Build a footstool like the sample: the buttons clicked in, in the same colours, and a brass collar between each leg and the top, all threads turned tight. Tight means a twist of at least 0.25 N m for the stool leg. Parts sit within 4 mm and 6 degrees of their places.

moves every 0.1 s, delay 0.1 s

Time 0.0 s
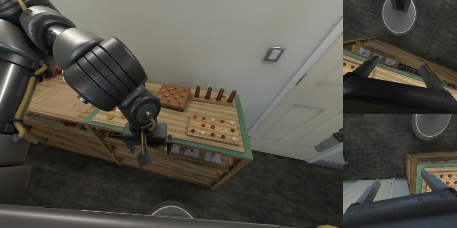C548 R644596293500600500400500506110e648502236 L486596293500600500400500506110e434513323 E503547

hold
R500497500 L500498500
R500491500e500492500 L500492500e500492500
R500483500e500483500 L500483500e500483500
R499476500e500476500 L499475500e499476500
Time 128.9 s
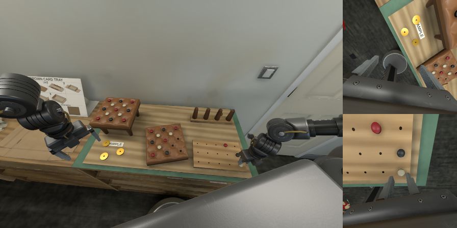C549 R603669306500600500599500513032e650561291 L411620304500600500571500570110e366527270 E484549

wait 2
R500500500
hold
R500503500
R500509500
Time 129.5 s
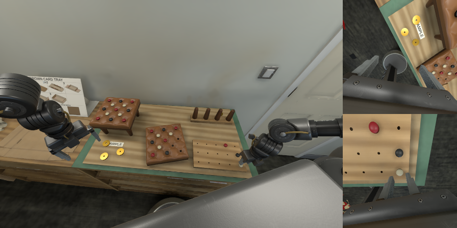C549 R604669306500600500599500512032e650561291 L411620304500600500571500570110e366527270 E484549

R500515499
R500517499
R500516500
R500512500
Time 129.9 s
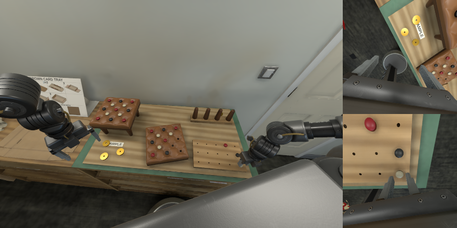C549 R604675305500600500599500512032e648563294 L411620304500600500571500570110e366527270 E484549

R500508500
hold
R500501500
R500500499500500500468
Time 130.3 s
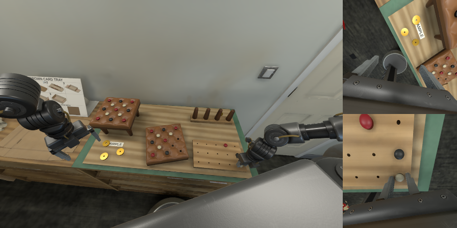C549 R604678305500600500599500512032e648564295 L411620304500600500571500570110e366527270 E484549

hold
R500500500
hold
hold
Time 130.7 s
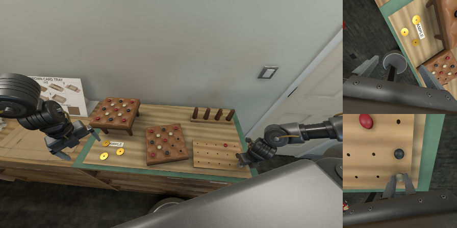C549 R604678305500600500599500512022e648564295 L411620304500600500571500570110e366527270 E484549

hold
R498485501
R492472502
R475473507
R458485511
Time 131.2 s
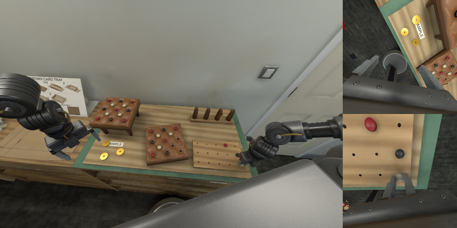C549 R602671306500600500599500512022e648562295 L411620304500600500571500570110e366527270 E484549

R446492516e462510556
R444494517e455509558
R444495517e449508556
R445495515e446508550
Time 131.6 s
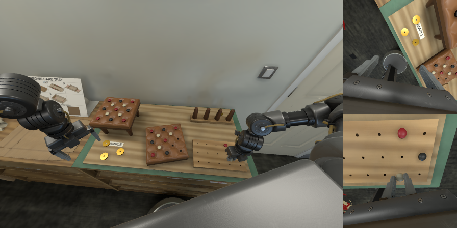C549 R582668312500600500599500512022e632566316 L411620303500600500571500570110e366527270 E484549

R445494514e445504546
R446494514
R446494515
R446495516
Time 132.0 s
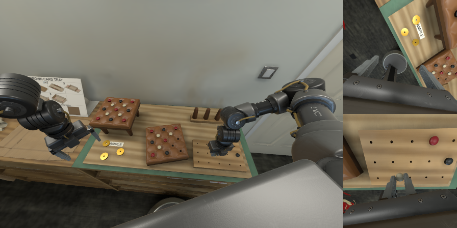C549 R559666318500600500599500512022e609568333 L411620304500600500571500570110e366527271 E484549

R446495516
R446494515
R446494514
R446494515e444495513
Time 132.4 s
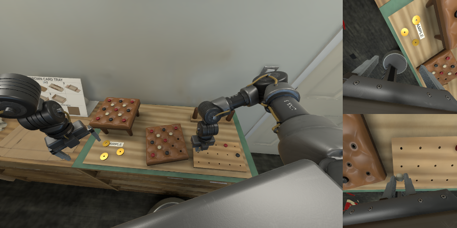C549 R538663324500600500599500512022e587568342 L411620304500600500571500570110e366527270 E484549

R446495515
R447494515
R451495514
R458497512
